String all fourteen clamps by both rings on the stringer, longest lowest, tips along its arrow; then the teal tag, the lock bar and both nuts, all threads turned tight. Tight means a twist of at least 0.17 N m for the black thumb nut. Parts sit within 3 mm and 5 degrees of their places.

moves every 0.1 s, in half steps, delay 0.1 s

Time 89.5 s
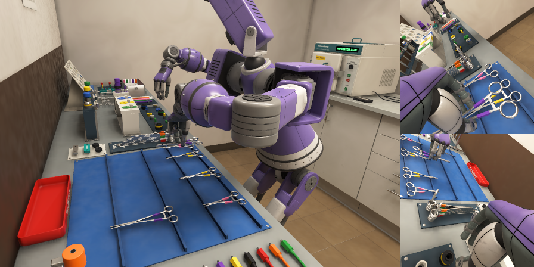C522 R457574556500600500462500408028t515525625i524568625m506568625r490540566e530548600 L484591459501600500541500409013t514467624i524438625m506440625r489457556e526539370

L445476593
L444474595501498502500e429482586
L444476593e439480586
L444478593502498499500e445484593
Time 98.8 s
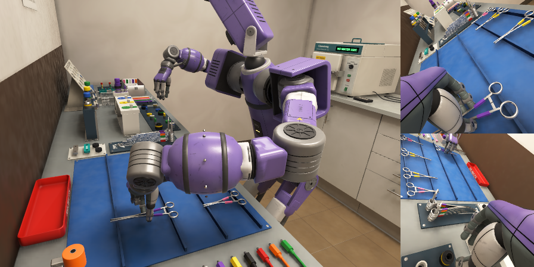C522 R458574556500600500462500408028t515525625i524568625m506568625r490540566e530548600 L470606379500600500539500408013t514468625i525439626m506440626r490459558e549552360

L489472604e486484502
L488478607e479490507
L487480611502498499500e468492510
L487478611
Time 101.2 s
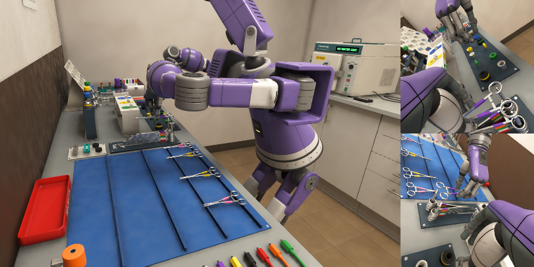C522 R458574556500600500462500408028t515525625i524568625m506568625r490540566e530548600 L455585508501600501544500410013t515468625i525439626m506441626r490457556e496538418

L500500500501500502500
hold
hold
L499514498e500500500
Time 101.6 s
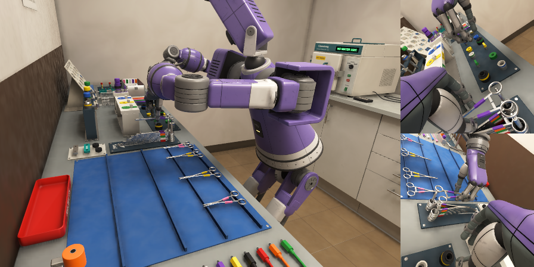C522 R458574556500600500462500408028t515525625i524568625m506568625r490540566e530548600 L455586509500600501544501410013t515468625i525439626m506441626r490457556e495539419

L499528498
L499536498i498508497m500504498
L499534498
L499520498
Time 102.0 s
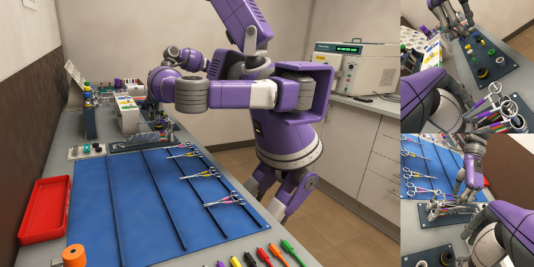C522 R458574556500600500462500408028t515525625i524568625m506568625r490540566e530548600 L455591509500600501544501410013t515468625i524439626m506441626r490457556e495540419

L500508500
hold
hold
L500518500500502500500
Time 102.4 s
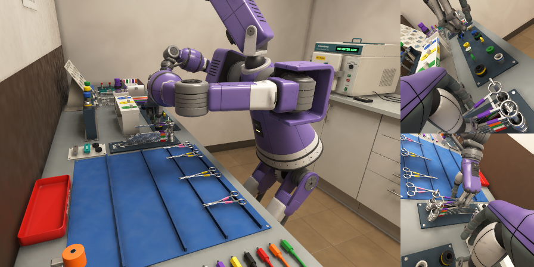C522 R458574556500600500462500408028t515525625i524568625m506568625r490540566e530548600 L455594508500600501544501410013t515468625i524439626m506441625r490457556e496542418

L499534503501504497500
L499538503501504497500
L499530503e502542506
L501518502500502500500e503532501
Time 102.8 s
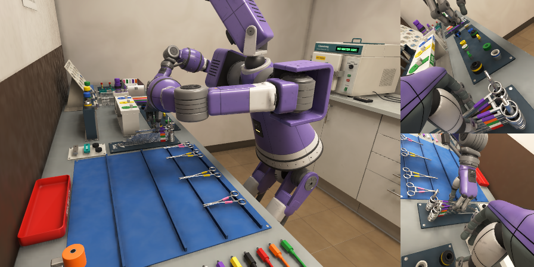C522 R457574556500600500462500408028t515525625i524568625m506568625r490540566e530548600 L454600509501600501542501409013t515468625i524439626m506441625r490457556e496546419

hold
L500500500
hold
Lt501490498i499506499m500503499
Lt500497499i500502499m500501499
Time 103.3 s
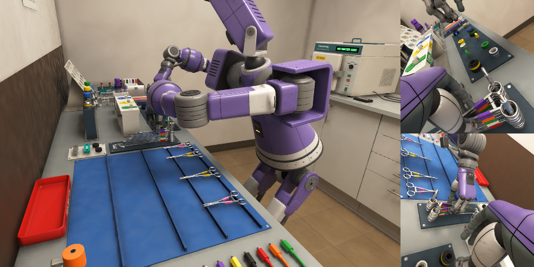C522 R458574556500600500462500408028t515525625i524568625m506568625r490540566e530548600 L455602509501600501541501409013t515468625i524439626m506441625r490457556e496550419

Lt500501500i500499500m500499500
Lt500501500m500499500
Lt500502500i500498500m500498500
Lt500502500i500498500m500497500
